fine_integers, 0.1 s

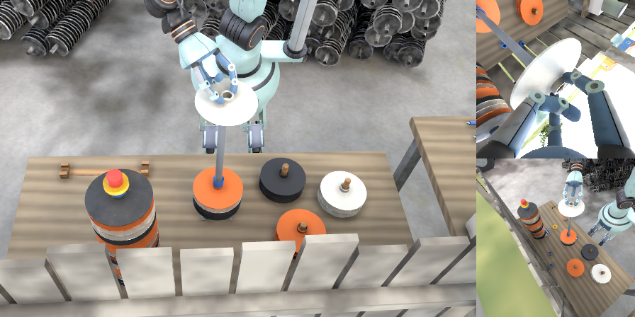R 435 -99 519, 58 53 -61, 47 40 79, 34, tips 0 28 102, 21 9 149, -22 10 149. Base. Camera 1224 -177 1335, -59 10 -80, 7 99 7
43495,-9874,51926,10503,23227,11457,3386,0,2814,10249,2145,850,14910,-2153,959,14941,0,0,0

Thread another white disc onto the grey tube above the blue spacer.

43174,-10430,51524,10501,23251,11426,1912,0,2847,10168,1000,674,14594,-1068,774,14618,1,-2,0
